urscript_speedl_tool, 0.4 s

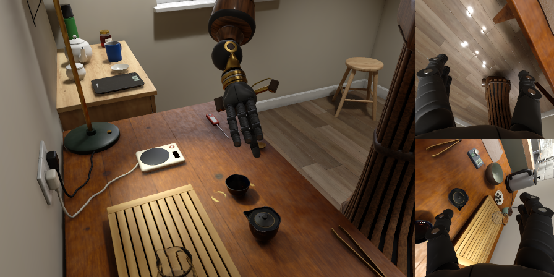R 88 394 578, 20 61 -77, -25 -72 -64, 124, tips 0 -71 145, 23 71 147, 0 71 147, -23 71 147. L 653 533 142, 0 100 0, -92 0 39, 126, tips 0 76 145, 23 -74 147, 0 -74 147, -23 -74 147. Camera 628, -1 54 84, 100 3 0

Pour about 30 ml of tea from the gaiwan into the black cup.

speedl(in_tool([-0.021, -0.035, 0.051, -0.78, -0.30, 1.07]), a=5) # right
rq_move(14) # right
set_thumb([0.000, 0.005, 0.002]) # right
set_index([0.000, -0.009, 0.001]) # right
set_middle([0.000, -0.009, 0.001]) # right
set_ring([0.000, -0.009, 0.001]) # right
speedl(in_tool([-0.001, 0.000, 0.001, 0.00, 0.00, 0.00]), a=5) # left
rq_move(0) # left
set_thumb([0.000, 0.000, 0.000]) # left
set_index([0.000, 0.000, 0.000]) # left
set_middle([0.000, 0.000, 0.000]) # left
set_ring([0.000, 0.000, 0.000]) # left
